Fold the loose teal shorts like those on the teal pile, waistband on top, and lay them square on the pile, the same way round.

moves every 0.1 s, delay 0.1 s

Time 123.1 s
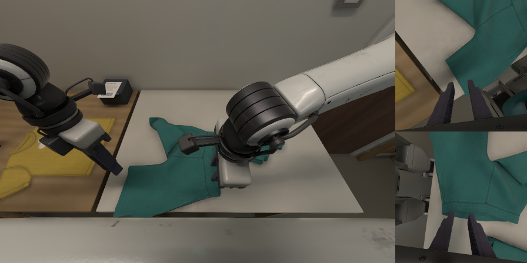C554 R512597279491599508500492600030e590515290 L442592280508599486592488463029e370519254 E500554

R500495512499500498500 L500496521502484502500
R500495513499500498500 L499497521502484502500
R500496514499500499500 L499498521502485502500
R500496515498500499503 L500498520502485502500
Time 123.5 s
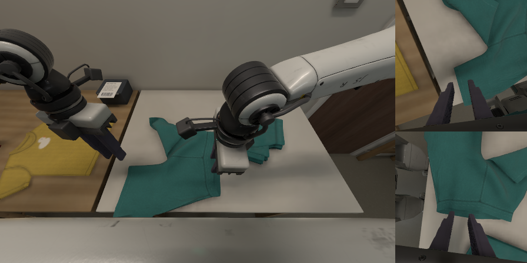C554 R513594284493600507500493600030e590514290 L442591289507599491599492486032e372518257 E500554

R499497516 L500497521501484502500e507493509
R499497516499500498500 L500498521501484503500e508490510
R499497517499500498500 L500498521502484503500
R499497518499500499500 L499498521502485502500
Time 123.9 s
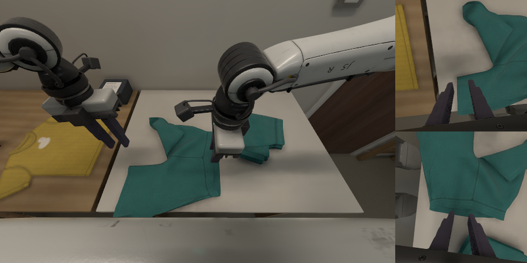C554 R512593291495600504500496600033e590515290 L442590298505600494599495510032e375515261 E500554

R499498519499500499500 L499499521502485502500
R498498519499500498500 L500499521502484502503
R498498518 L500499521502484502500
R499498518499500499500 L499499521502485502500
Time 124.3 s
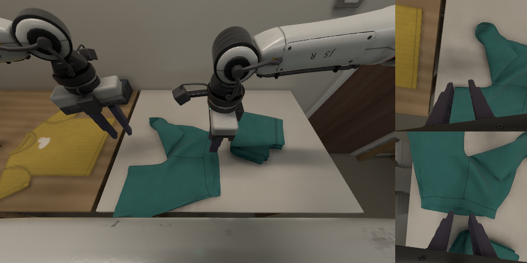C555 R512592299498600502500498600033e588515291 L441589307503600497594498533032e378513265 E500554

R499498518499500499500 L500500521502485502500
R498499518499500499503 L500501520501484502500
R499500517499500499500 L500501520501484501500
R500500517 L500501520501484500500e509497509
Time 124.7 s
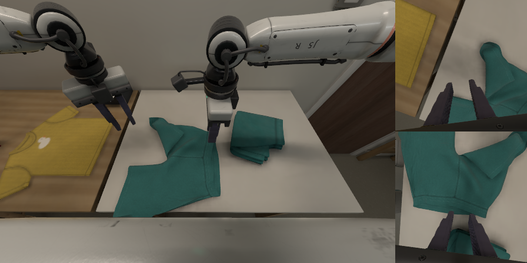C555 R511591308499600500500500600033e585516292 L441589317500600500582500557035e383512270 E500554

R499500517500500499500 L501501520500485500500e510495509
R499501517 L500501520500484500500
R499502516 L500502520500484500500
R499503516 L501503519500484500503
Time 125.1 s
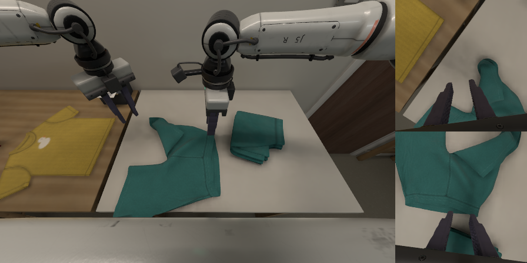C555 R511591315500600500500500600036e582517293 L442590326501600499566500575035e388511275 E500554

R499504516e494501502 L501504519501484500500
R499504517500500500503e493500502 L501505520501485500500
R499504517 L500505520500485500500
R499505516501500500504 L501505520500484500500
